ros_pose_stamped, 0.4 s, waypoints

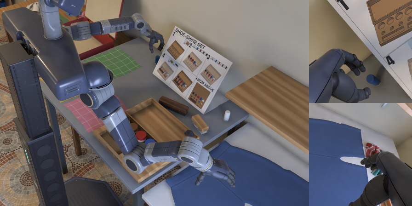R 312 -635 213, 0 0 -100, 91 -41 0, 96, tips 15 -12 123, 21 106 124, 4 106 125, -13 107 122, -28 104 102. L 706 276 110, 0 -2 -100, -100 0 1, 34, tips 15 -22 125, 24 -71 125, 6 -72 126, -10 -40 66, -21 -39 60. Base. Camera -340 -1125 1290, 44 59 -67, 82 -57 4
right_pose: {position: {x: 0.3122, y: -0.6353, z: 0.2130}, orientation: {x: -0.840, y: -0.542, z: 0.001, w: 0.001}}
right_gripper: {position: 0.0960}
right_thumb: {thumb_x: 0.0149, thumb_y: -0.0120, thumb_z: 0.1231}
right_index: {index_x: 0.0211, index_y: 0.1056, index_z: 0.1242}
right_middle: {middle_x: 0.0039, middle_y: 0.1063, middle_z: 0.1253}
right_ring: {ring_x: -0.0125, ring_y: 0.1067, ring_z: 0.1216}
right_little: {little_x: -0.0282, little_y: 0.1044, little_z: 0.1022}
left_pose: {position: {x: 0.7057, y: 0.2757, z: 0.1103}, orientation: {x: 0.708, y: -0.706, z: 0.004, w: 0.007}}
left_gripper: {position: 0.0344}
left_thumb: {thumb_x: 0.0149, thumb_y: -0.0219, thumb_z: 0.1248}
left_index: {index_x: 0.0238, index_y: -0.0709, index_z: 0.1251}
left_middle: {middle_x: 0.0062, middle_y: -0.0716, middle_z: 0.1257}
left_ring: {ring_x: -0.0100, ring_y: -0.0404, ring_z: 0.0657}
left_little: {little_x: -0.0211, little_y: -0.0389, little_z: 0.0598}
base: {forward: 0.0000, left: 0.0000, turn_left: 0.000}

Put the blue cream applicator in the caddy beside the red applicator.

right_pose: {position: {x: 0.3117, y: -0.6350, z: 0.2133}, orientation: {x: -0.840, y: -0.542, z: 0.000, w: 0.001}}
left_pose: {position: {x: 0.7219, y: 0.2751, z: 0.0874}, orientation: {x: 0.710, y: -0.704, z: 0.003, w: 0.004}}
left_gripper: {position: 0.0345}
left_thumb: {thumb_x: 0.0150, thumb_y: -0.0217, thumb_z: 0.1248}
left_little: {little_x: -0.0208, little_y: -0.0388, little_z: 0.0599}
base: {forward: -0.0003, left: 0.0000, turn_left: 0.000}
